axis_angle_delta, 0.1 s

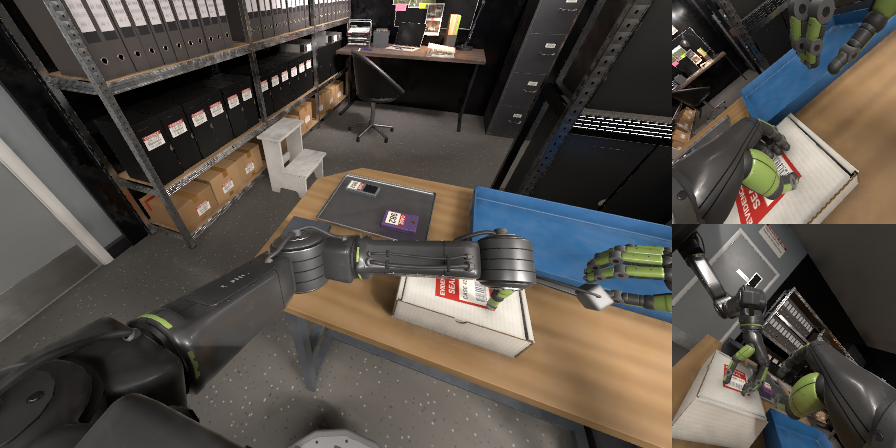R 477 -302 181, 22 71 -67, 16 66 74, 22, tips 15 28 124, 21 65 125, 4 65 125, -12 66 121, -27 68 109. L 471 -178 89, 0 -14 -99, -96 27 -3, 35, tips 15 -22 124, 22 -71 126, 4 -72 124, -12 -72 121, -27 -75 109. Base. Head 20 43. Camera 99 25 546, 69 25 -68, 34 -94 0

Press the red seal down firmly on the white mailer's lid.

right position: 0.1 0.0 0.0; gripper: 3.0; thumb: 0.0 -0.6 0.0; index: 0.0 0.6 0.0; middle: 0.0 0.6 0.0; ring: 0.0 0.7 0.0; little: 0.0 0.6 0.0
left position: -0.1 0.1 -0.1; rotation: 0.29 0.95 0.08 0.4; gripper: 4.3; thumb: 0.0 0.6 0.0; index: -0.1 -0.6 0.0; middle: 0.0 -0.7 0.1; ring: 0.0 -0.6 0.0; little: 0.0 -0.6 0.0
base: 0.0 0.0 0.0
head: -0.1 0.0
